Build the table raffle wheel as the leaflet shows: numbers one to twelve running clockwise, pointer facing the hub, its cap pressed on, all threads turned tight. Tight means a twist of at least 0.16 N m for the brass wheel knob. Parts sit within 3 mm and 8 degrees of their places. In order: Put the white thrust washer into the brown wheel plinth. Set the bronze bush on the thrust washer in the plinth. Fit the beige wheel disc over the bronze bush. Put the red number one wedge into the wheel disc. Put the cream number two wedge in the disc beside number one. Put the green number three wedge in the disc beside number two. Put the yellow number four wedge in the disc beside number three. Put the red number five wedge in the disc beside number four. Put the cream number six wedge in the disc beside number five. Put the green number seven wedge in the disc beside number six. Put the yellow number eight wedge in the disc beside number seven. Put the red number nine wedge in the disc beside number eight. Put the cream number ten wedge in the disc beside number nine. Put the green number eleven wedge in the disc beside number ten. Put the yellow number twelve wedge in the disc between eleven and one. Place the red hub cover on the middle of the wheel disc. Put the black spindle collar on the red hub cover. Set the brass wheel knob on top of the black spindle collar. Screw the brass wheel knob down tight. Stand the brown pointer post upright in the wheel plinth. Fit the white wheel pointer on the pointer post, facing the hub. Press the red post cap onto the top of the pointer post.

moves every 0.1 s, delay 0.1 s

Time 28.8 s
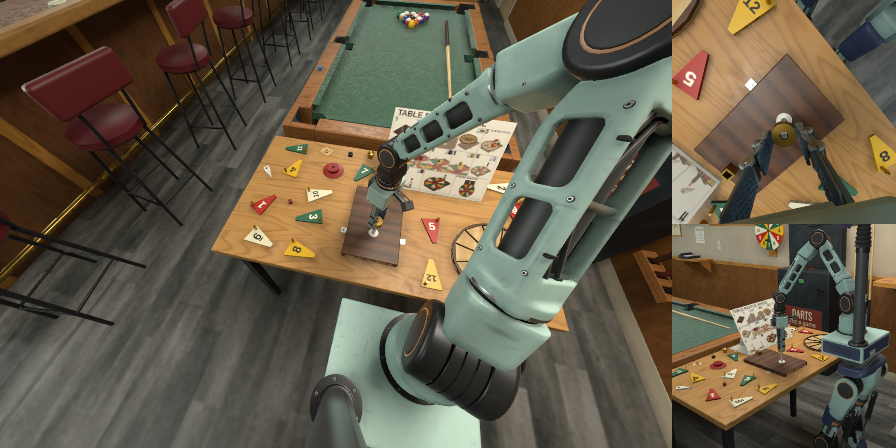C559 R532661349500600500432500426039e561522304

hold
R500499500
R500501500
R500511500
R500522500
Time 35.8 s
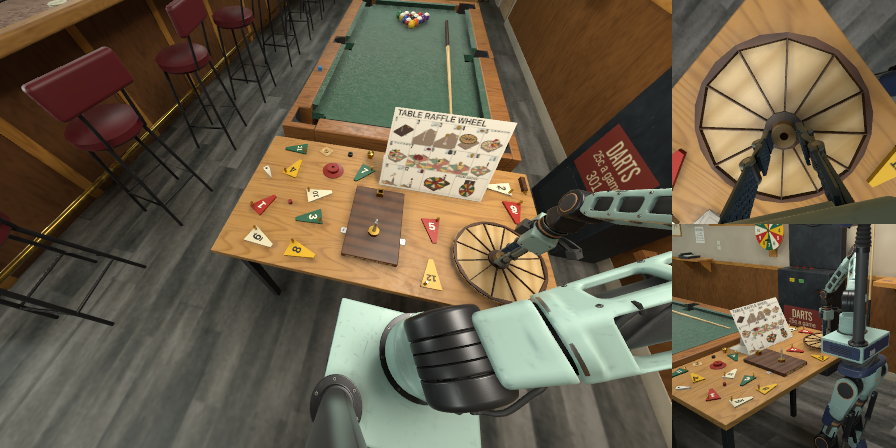C559 R637675322500600500432500426039e610542268

R460460511500499500500
R450467512500499500500
R445473513e472473505
R443477515
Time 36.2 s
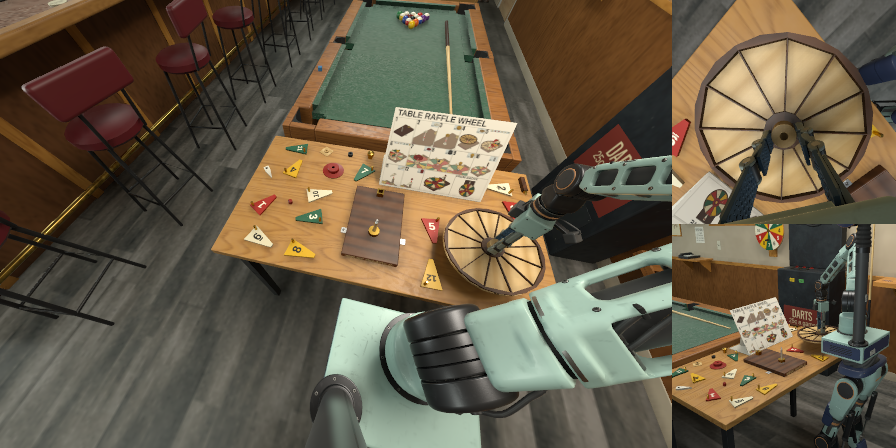C559 R620659326501600500433500426039e598527268

R442481515
R441484515500499501500
R440487515
R441489515
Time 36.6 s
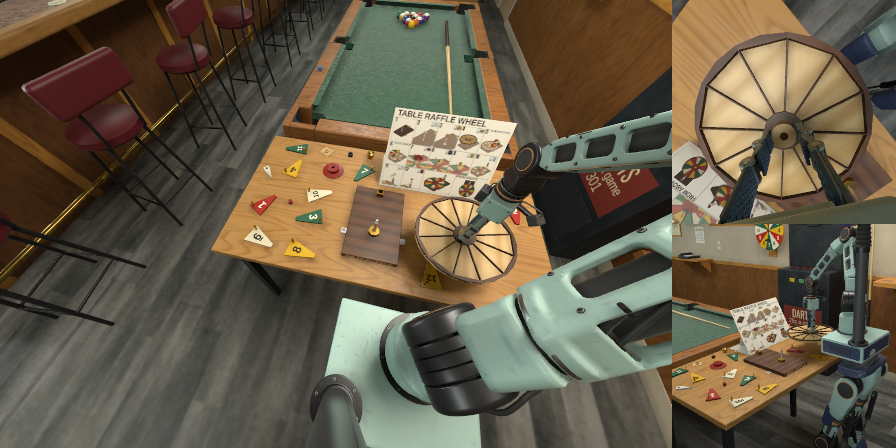C559 R595651333501600500433501426039e585518272

R440490515
R440492515e480495514
R440494515
R440495514
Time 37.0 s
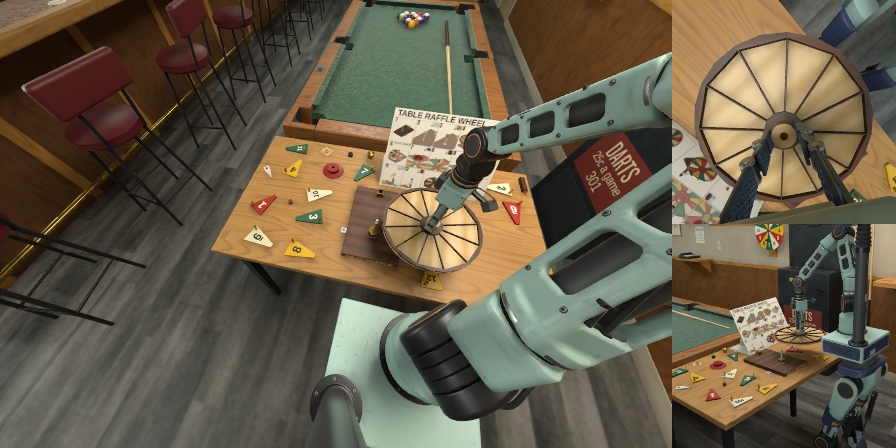C559 R569647340501600500433500426039e574514279

R442496514
R446498513500499501500
R454501511
R463503509
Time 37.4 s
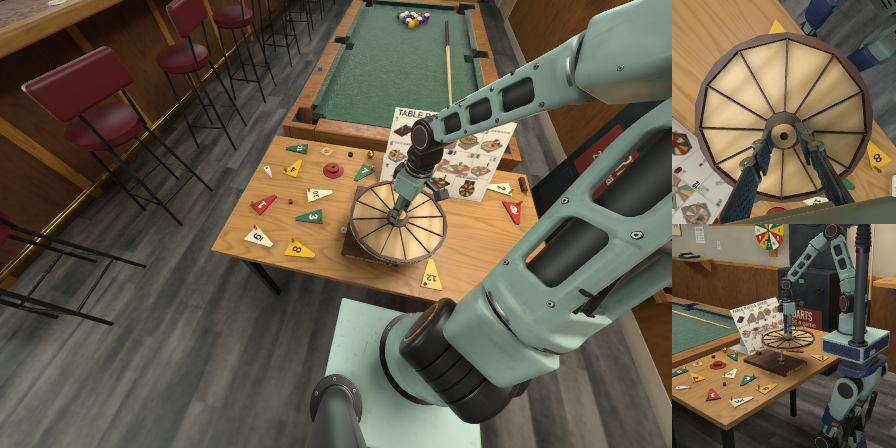C559 R543646346501600500433500425039e565514288

R477505506
R488507503
R496504501
hold
